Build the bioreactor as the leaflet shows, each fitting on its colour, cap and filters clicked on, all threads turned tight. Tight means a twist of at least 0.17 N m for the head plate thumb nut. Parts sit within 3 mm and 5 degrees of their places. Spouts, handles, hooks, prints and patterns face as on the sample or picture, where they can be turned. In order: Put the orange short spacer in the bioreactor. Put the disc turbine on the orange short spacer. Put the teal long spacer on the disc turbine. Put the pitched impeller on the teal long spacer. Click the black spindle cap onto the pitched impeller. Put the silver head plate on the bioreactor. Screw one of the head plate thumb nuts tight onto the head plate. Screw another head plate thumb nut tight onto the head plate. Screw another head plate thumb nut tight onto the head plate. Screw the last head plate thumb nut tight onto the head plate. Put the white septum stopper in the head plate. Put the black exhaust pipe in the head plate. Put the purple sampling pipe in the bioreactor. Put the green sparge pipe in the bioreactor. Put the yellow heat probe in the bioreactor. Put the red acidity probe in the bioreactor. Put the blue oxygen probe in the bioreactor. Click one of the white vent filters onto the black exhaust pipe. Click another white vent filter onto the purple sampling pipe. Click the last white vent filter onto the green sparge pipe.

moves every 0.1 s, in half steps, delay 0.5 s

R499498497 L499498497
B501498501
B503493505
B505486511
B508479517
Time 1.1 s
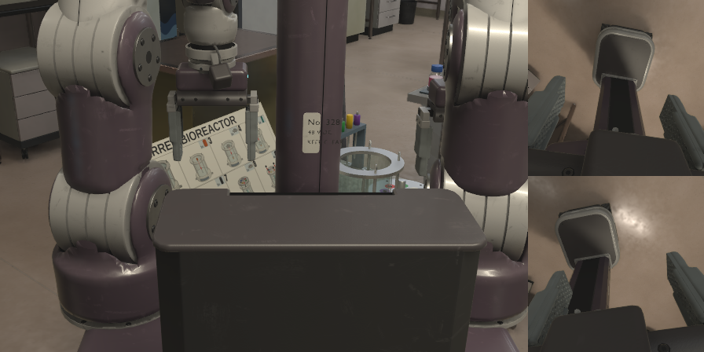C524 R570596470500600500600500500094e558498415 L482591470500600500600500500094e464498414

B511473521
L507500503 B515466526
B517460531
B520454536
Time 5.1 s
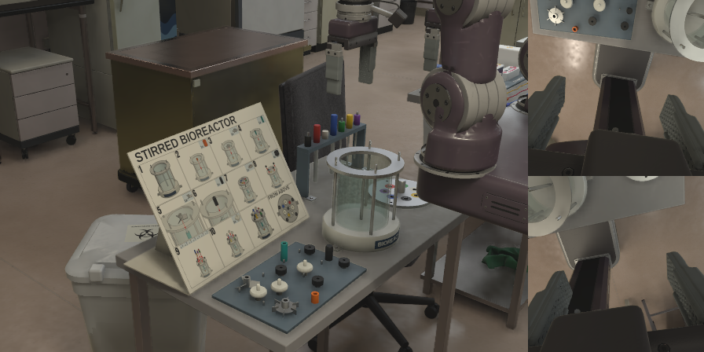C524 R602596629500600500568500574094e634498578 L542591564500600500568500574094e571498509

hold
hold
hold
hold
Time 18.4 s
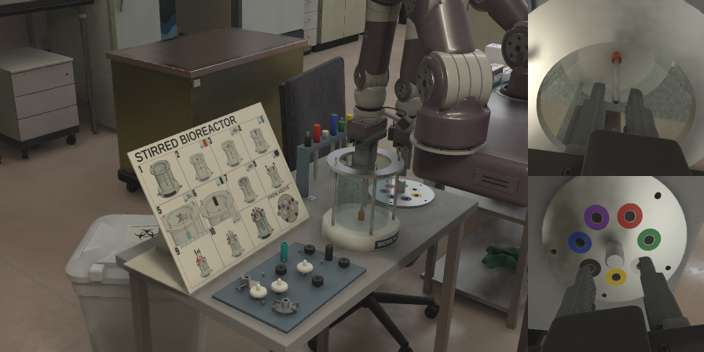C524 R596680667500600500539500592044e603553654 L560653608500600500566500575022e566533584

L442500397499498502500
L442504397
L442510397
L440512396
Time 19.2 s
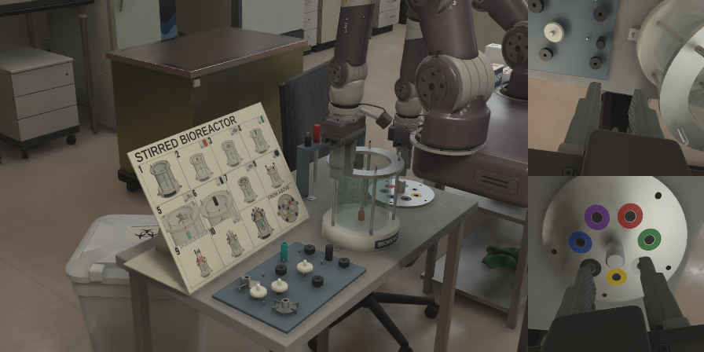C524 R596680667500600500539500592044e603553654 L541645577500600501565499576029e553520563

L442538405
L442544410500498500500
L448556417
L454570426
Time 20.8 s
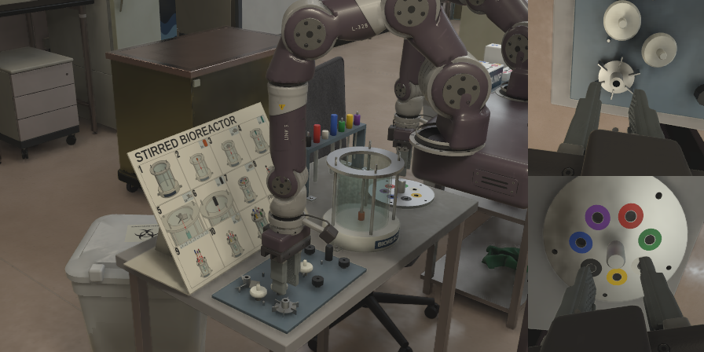C524 R596680667500600500539500592044e603553655 L512681526501600500564499577029e519555525

L503500499
L504500500
hold
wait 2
L502508501
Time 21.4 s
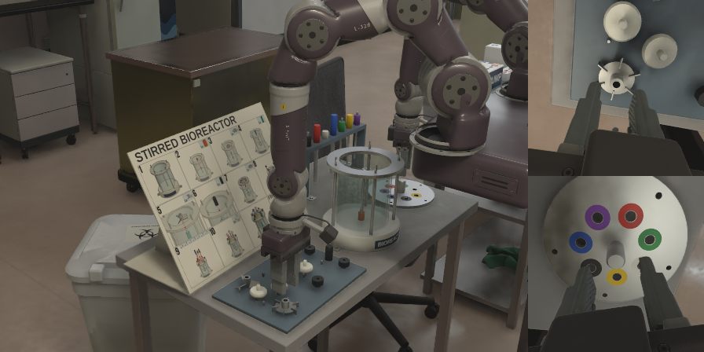C524 R596680667500600500539500592044e603553655 L511681526500600500564500577029e520555525

L502520501
L503534499
L503540499
L503532499
L500520500
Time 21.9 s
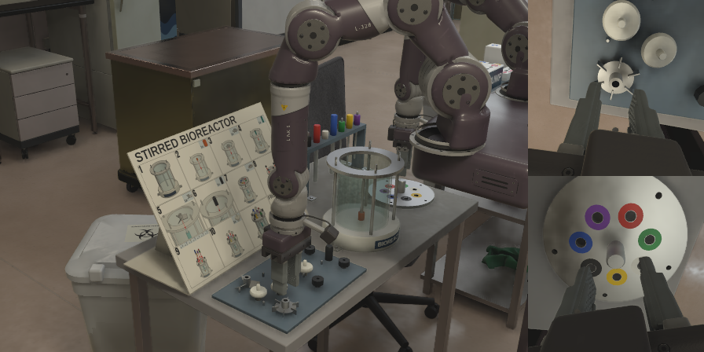C524 R596680667500600500539500592044e603553655 L512682526500600500564500577029e520555526

L501508498
hold
hold
L500498500500500500480
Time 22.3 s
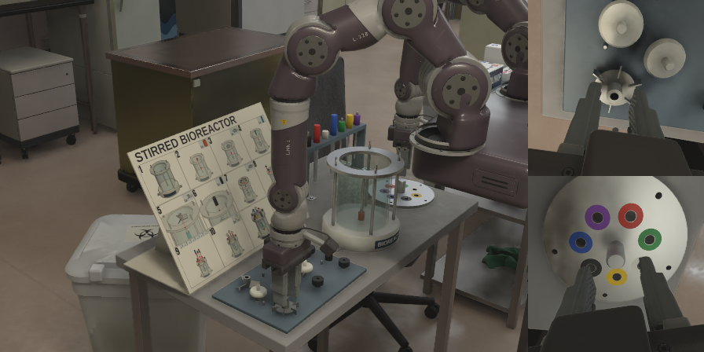C524 R596680667500600500539500592044e603553655 L512689526500600500564500577029e520562526

hold
hold
hold
L503500499500500500494
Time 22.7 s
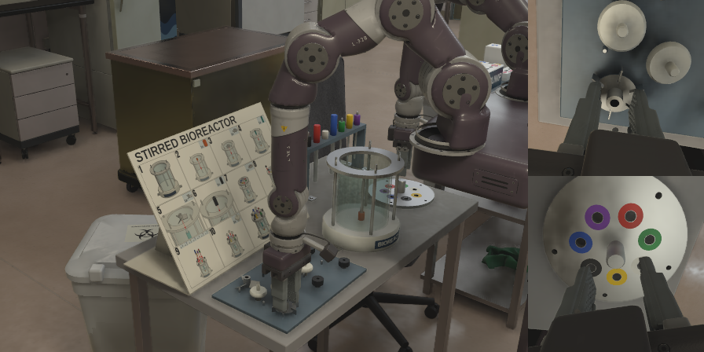C524 R596680667500600500539500592044e603553655 L512691526500600500564500577029e520565526

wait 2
L503484499
L503466499
L503436503
L508412510
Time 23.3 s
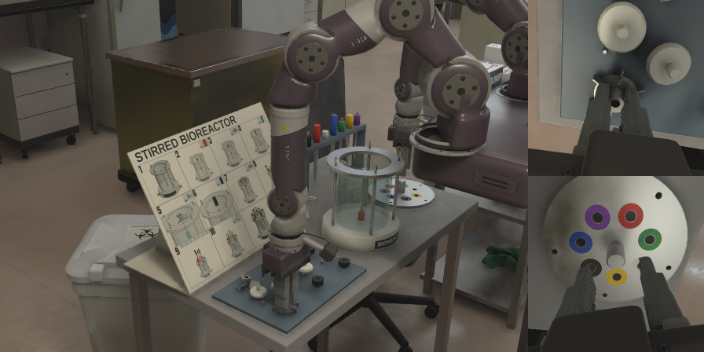C524 R596680667500600500539500592044e603553655 L512691526500600500564500577015e520565526

L514396522500502500500
L523396532500506500500
L531404547500510500500
L538414561501514498500
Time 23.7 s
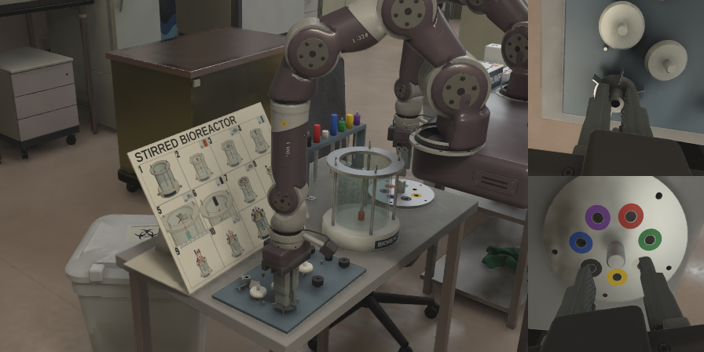C524 R596680667500600500539500592044e603553655 L512688526500600500564500577015e521561526

L546426572501516498500
L551436580501516498500
Re501500498 L556448585501516498500e538450572
L561458589503518499500
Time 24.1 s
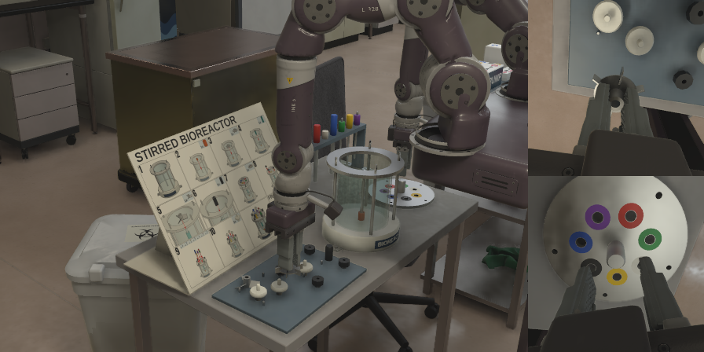C524 R596680667500600500539500592044e603553655 L514668530500600500565501576015e524542529

L561468594503520499500
L562476596501520498500
L560478600501520498500
L560480600503520499500
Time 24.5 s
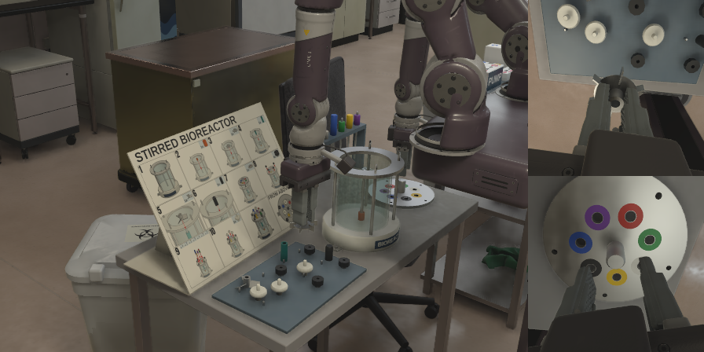C524 R596680667500600500539500592044e603553655 L522652545500600499573501569015e534526541

L560484600503520499500
L561488598501518498500
L560492600501516498500
L560496600503516499500
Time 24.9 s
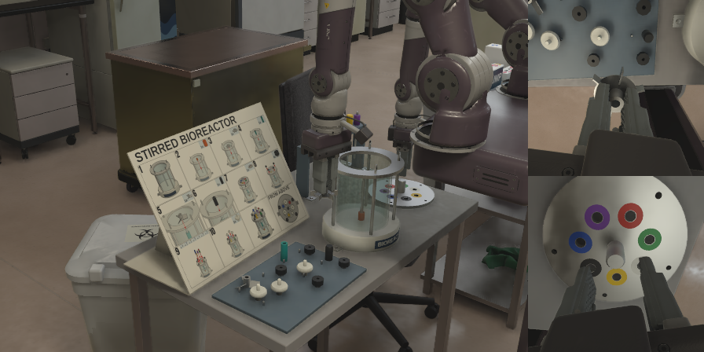C524 R596680667500600500539500592044e603553655 L533644563500600499581501559015e544519555

L558502595503514499500
L553510586503512499500
L539522564
L526530540503504499500
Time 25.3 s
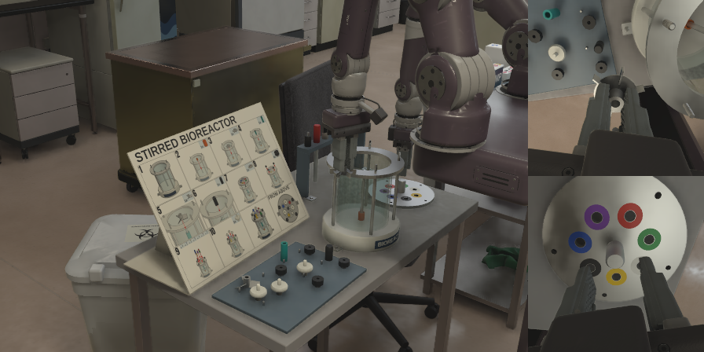C524 R596680667500600500539500592044e603553655 L545641584499600499588501547015e557518565

L511526518
L504514506
L500504500
hold
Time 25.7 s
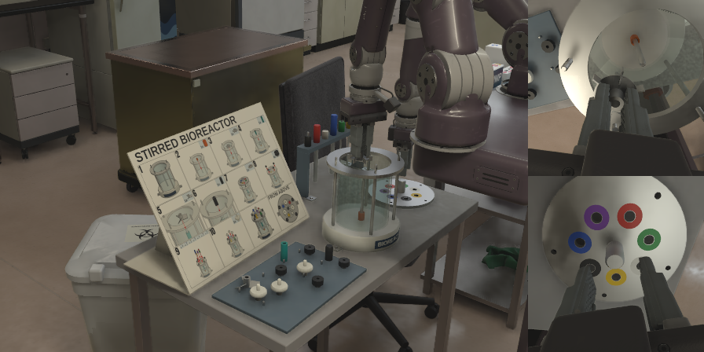C524 R596680667500600500539500592044e603553655 L557642603499600499593501538015e566521575

hold
hold
hold
L500498496
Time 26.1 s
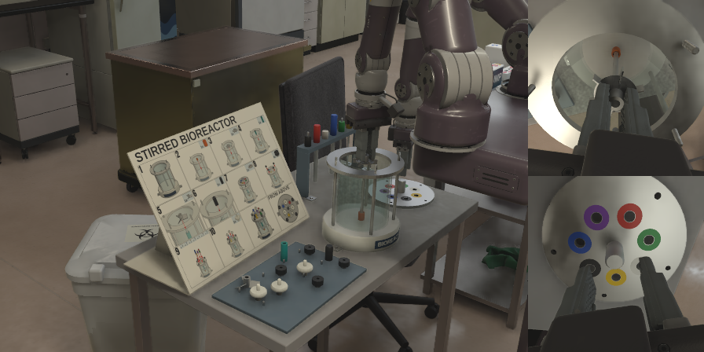C524 R596680667500600500539500592044e603553655 L560647609500600500593500536015e567526580

L498498495
hold
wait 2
L502506496
L502512495
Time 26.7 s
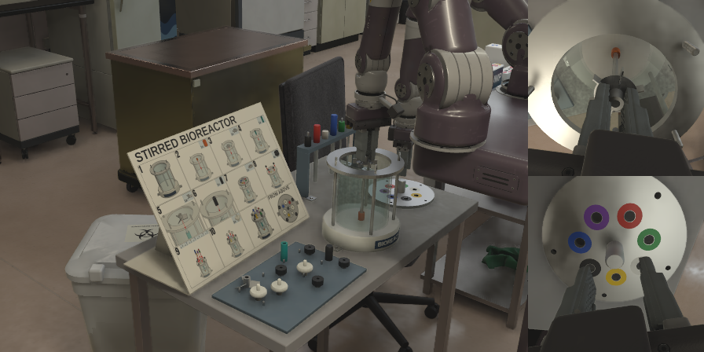C524 R596680667500600500539500592044e603553655 L560647609500600500593500536015e567527580

L501516494
L500516496
L500514496
L502510496
hold
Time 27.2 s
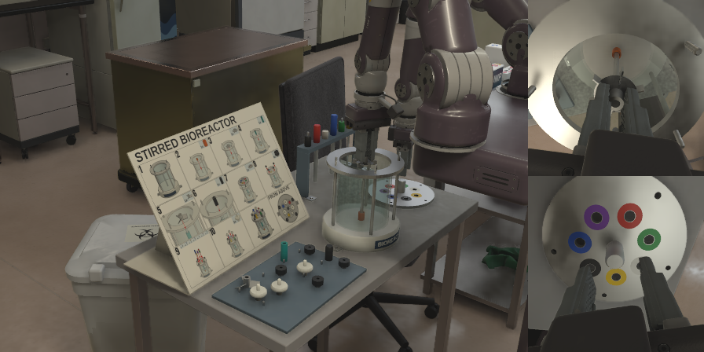C524 R596680667500600500539500592044e603553655 L560648609500600500593500536015e567527580

L502502496
hold
hold
L500508496
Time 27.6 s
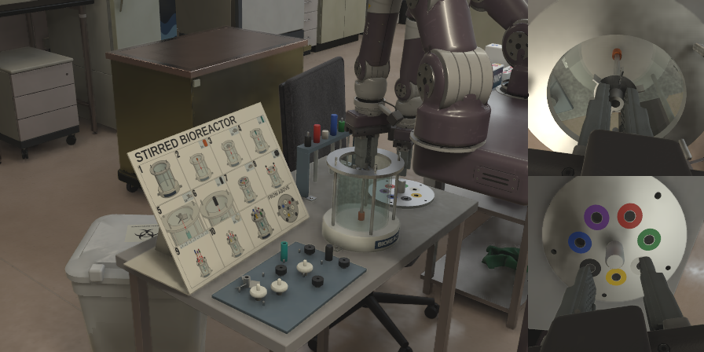C524 R596680667500600500539500592044e603553655 L560651608500600500593500536015e567529582

L500520496
L500536496
L500548496
L500550496
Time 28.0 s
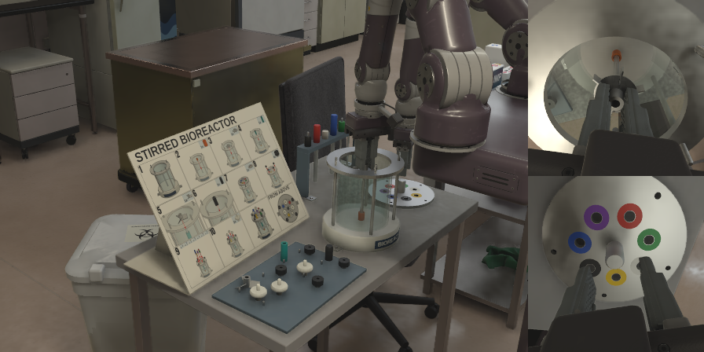C524 R596680667500600500539500592044e603553655 L560652608499600500593500536015e567530582

L500546496
L500534496
L502522496
L502510496
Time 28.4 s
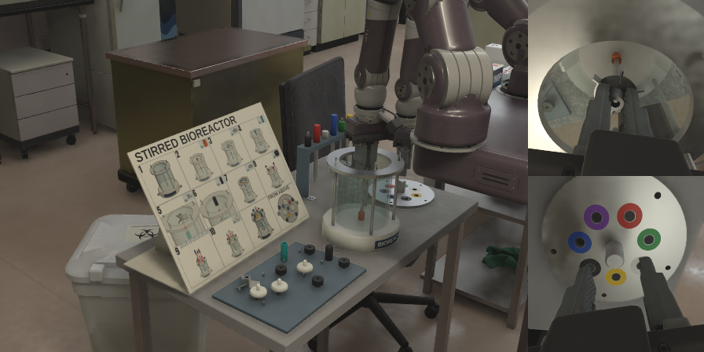C524 R596680667500600500539500592044e603553655 L560656609500600500593500536015e566534584

L500502496
hold
hold
L500498496498500499510
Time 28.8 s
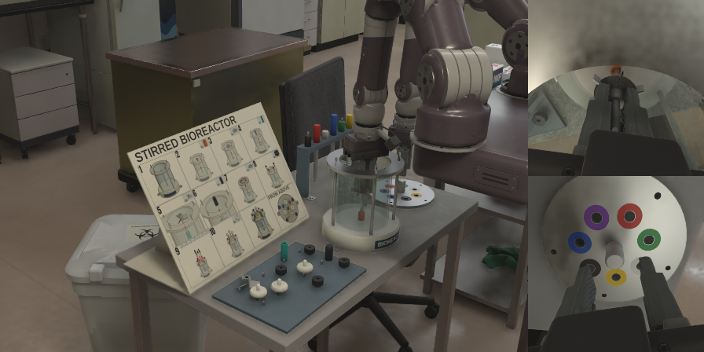C524 R596680667500600500539500592044e603553655 L560666609500600500593500536015e565542588

L500498496498500499508
L500498496500500500500
L501498498
hold
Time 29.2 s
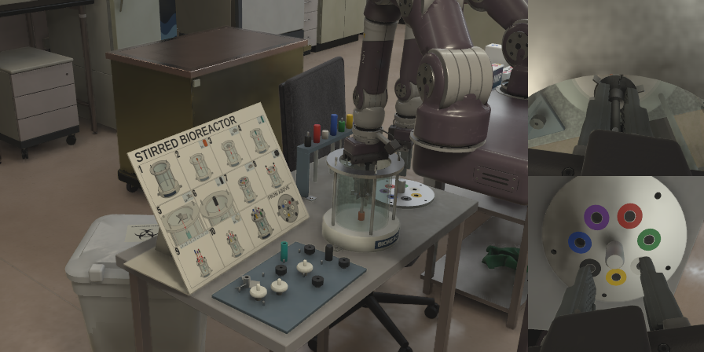C524 R596680667500600500539500592044e603553655 L560667609500600500593500536015e565543589

hold
hold
L499484497
L499466497
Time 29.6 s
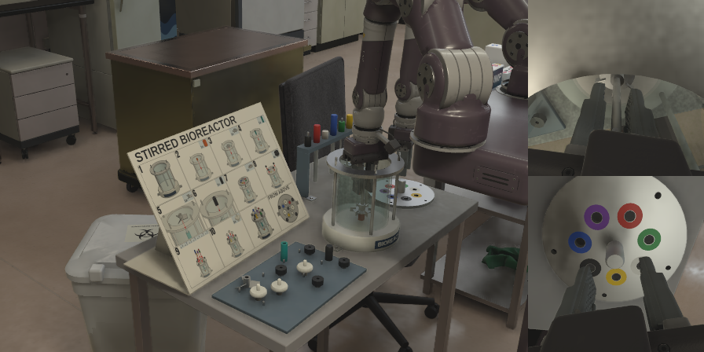C524 R596680667500600500539500592044e603553655 L560667608500600500593500536023e565543589

L501438498
L500416496
L494402493
L484402486500500500507
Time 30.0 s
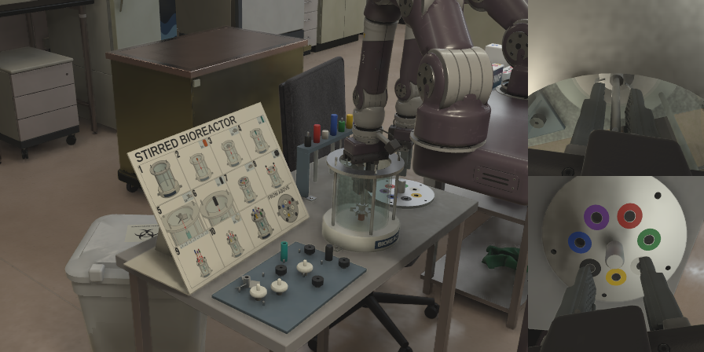C524 R596680667500600500539500592044e603553655 L560667608500600500593500536023e565543589

L461422469
L436448451
L420476439
L412496433498498499500
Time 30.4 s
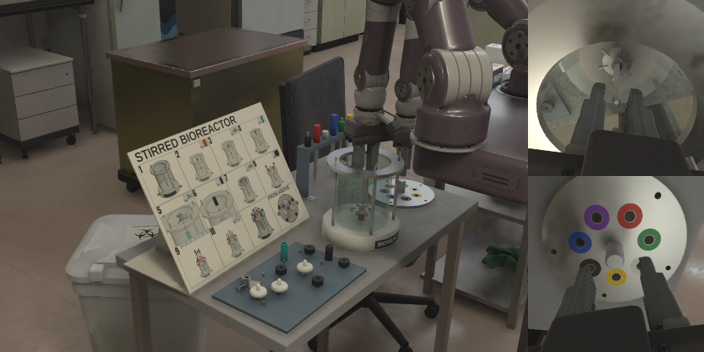C524 R596680667500600500539500592044e603553655 L560653608500600500593500536023e566533584

L411512431
L412522433
L415534435
L419546437
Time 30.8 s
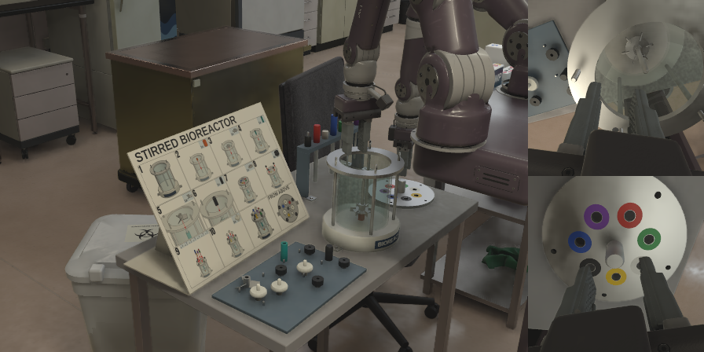C524 R596680667500600500539500592044e603553655 L550639602500600501593500536030e563521573

L427562443
L437578449
L451590458
L462596467
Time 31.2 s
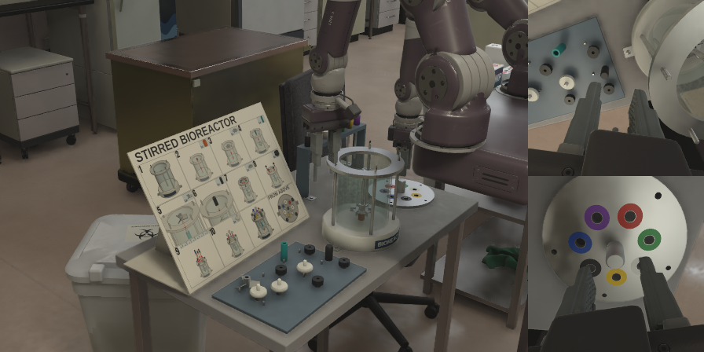C524 R596680667500600500539500592044e603553655 L532642588501600500593499537030e551521566

L475596478
L484590486
L493574490
L498552495
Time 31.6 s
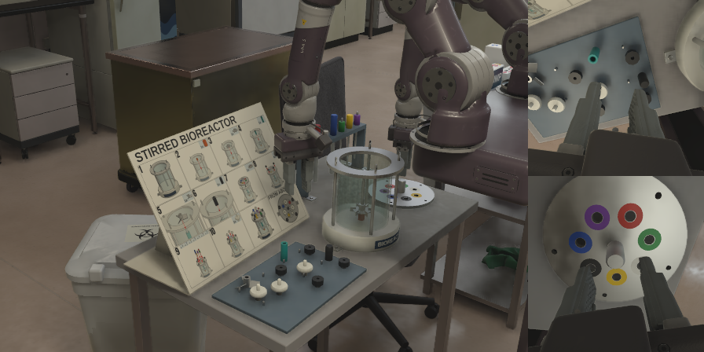C524 R596680667500600500539500592044e603553655 L518656578501600500593499537030e536531563

L500530496
L501514498
L501504498
hold
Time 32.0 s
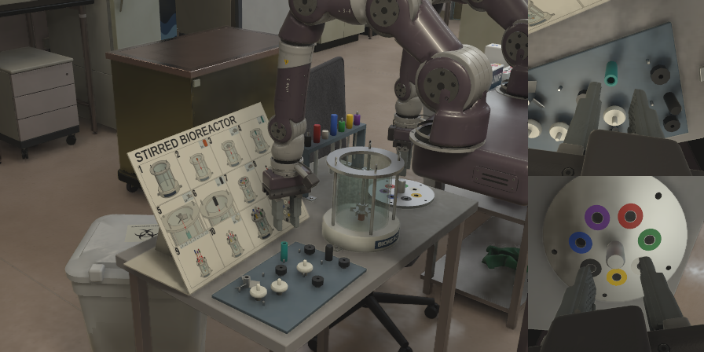C524 R596680667500600500539500592044e603553655 L513675574501600500593499537030e526548565

hold
hold
hold
L503500499
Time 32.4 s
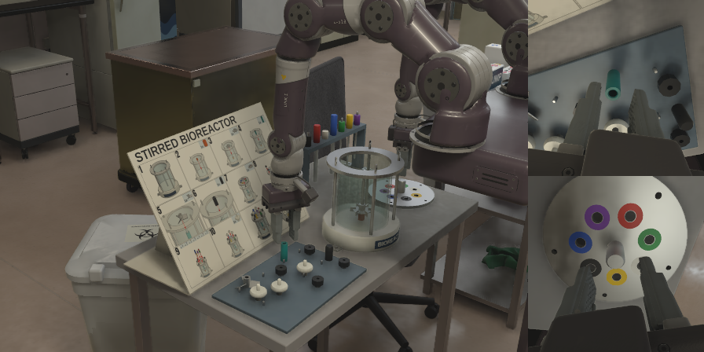C524 R596680667500600500539500592044e603553655 L513681574501600500593499537030e524555566

hold
L503498499
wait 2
L499508497
L497518497
L497520497
L500516496
L501510498
hold
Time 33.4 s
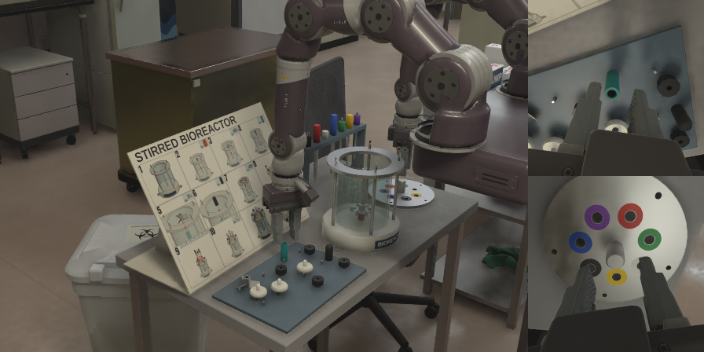C524 R596680667500600500539500592044e603553655 L513681574500600500593500537030e524556566

hold
L501498498500500500480
hold
hold
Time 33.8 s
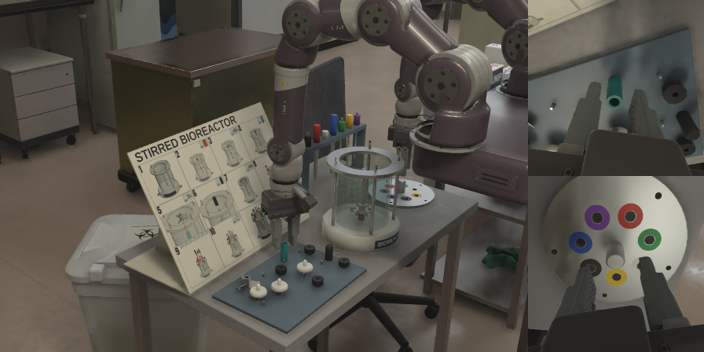C524 R596680667500600500539500592044e603553655 L512685574501600500593499537030e523559566

hold
L501498498499500502495
hold
hold
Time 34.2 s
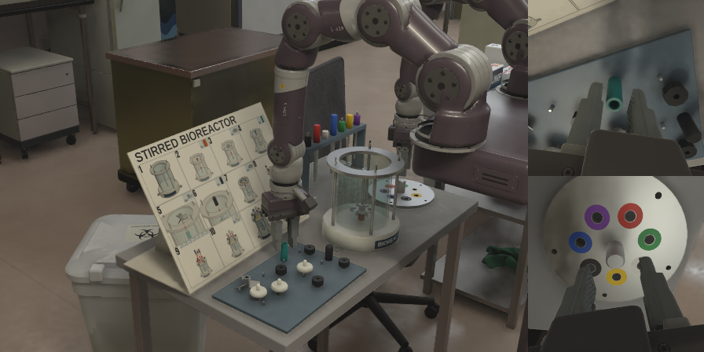C524 R596680667500600500539500592044e603553655 L512686574501600500593500537014e523560566

hold
L503484499
L503464499
L503434499
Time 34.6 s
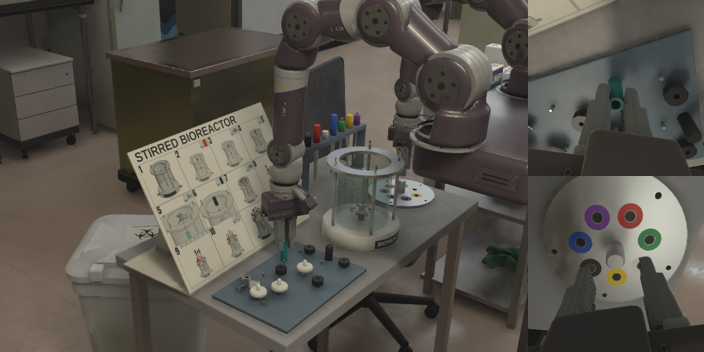C524 R596680667500600500539500592044e603553655 L512686574500600500593500537014e523560566

L506410501
L510396507501498498500
L517390512
L527390519
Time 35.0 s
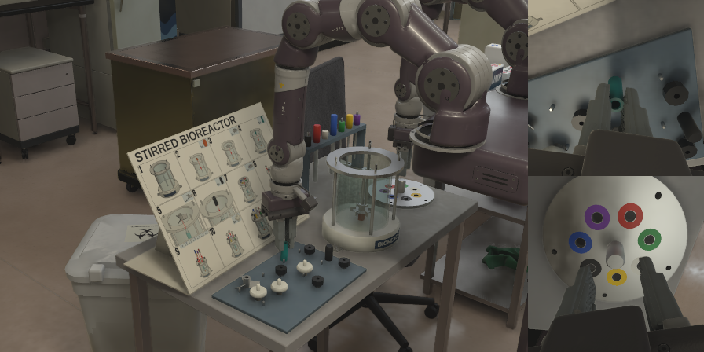C524 R596680667500600500539500592044e603553655 L512685574500600500593500537014e523559566

L537394526
L549402533
L558412542
L570426549
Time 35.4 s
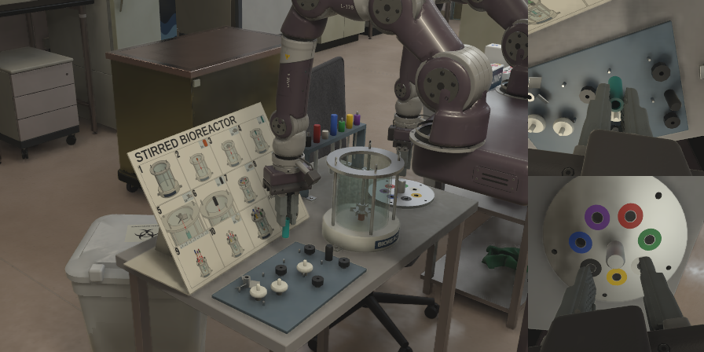C524 R596680667500600500539500592044e603553655 L513668574499600500593501537014e528543564

L579438558
L586454563
L589468565501498498500
L593480566
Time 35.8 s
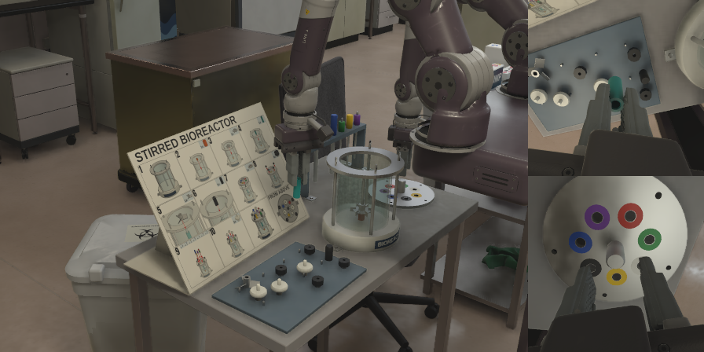C524 R596680667500600500539500592044e603553655 L520647580499600500593501538014e540525561

L593492566
L583516560
L570538549
L545548531
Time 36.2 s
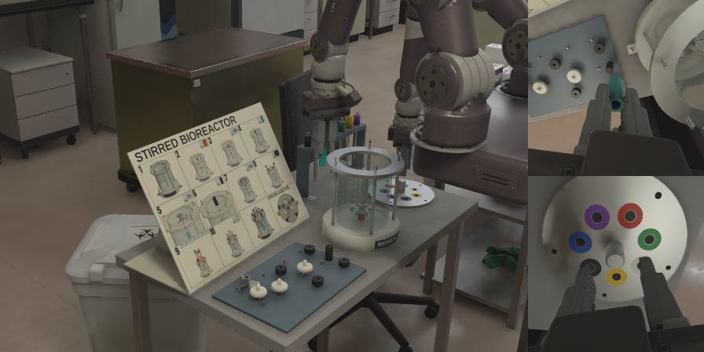C524 R596680667500600500539500592044e603553655 L536634591499600499593501538014e555516562

L523548513
L508534501
L503516499
L501504498
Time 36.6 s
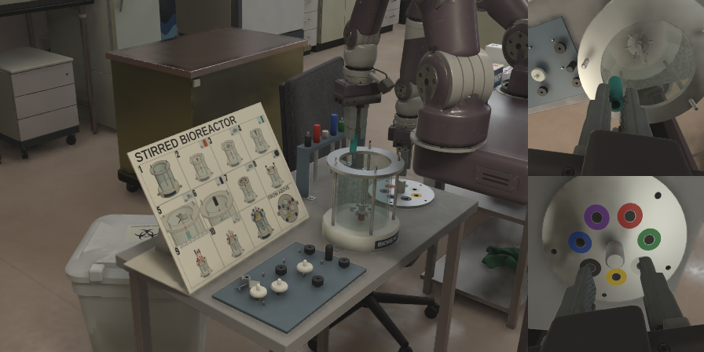C524 R596680667500600500539500592044e603553655 L554633604499600499592502539014e566516569

hold
L501500498
hold
hold
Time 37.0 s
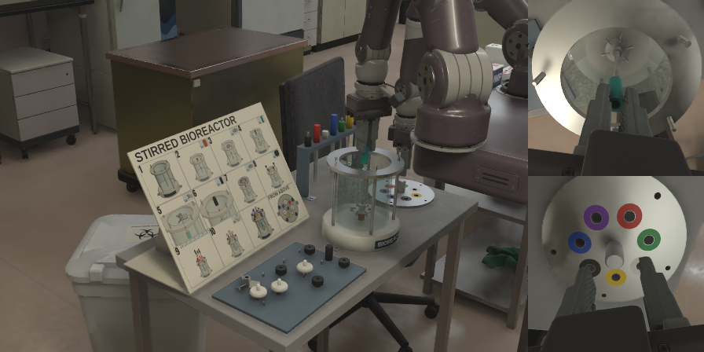C524 R596680667500600500539500592044e603553655 L560642609500600499592501539014e568523576

hold
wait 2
L500498496
hold
hold
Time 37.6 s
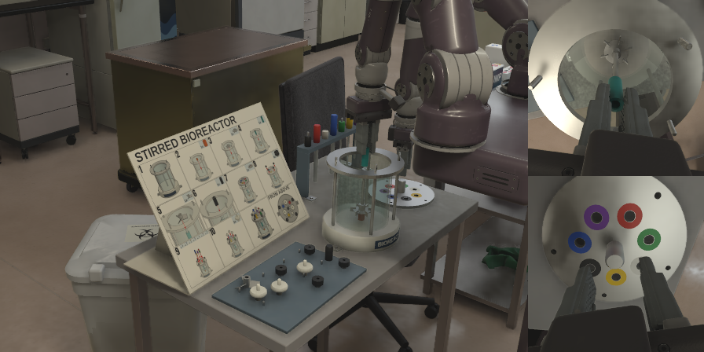C524 R596680667500600500539500592044e603553655 L560643609500600500592500539014e568524577

hold
L502508496
L502518496
L502522496
L501518498
L501510498
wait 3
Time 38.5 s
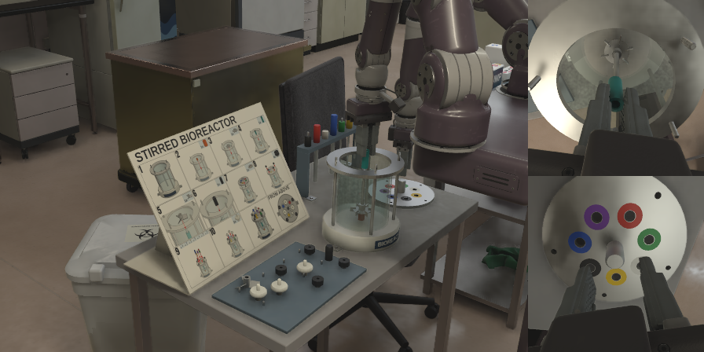C524 R596680667500600500539500592044e603553655 L560645609500600500592500539014e568525578

L499512497
L499530497
L499548497
L499558497
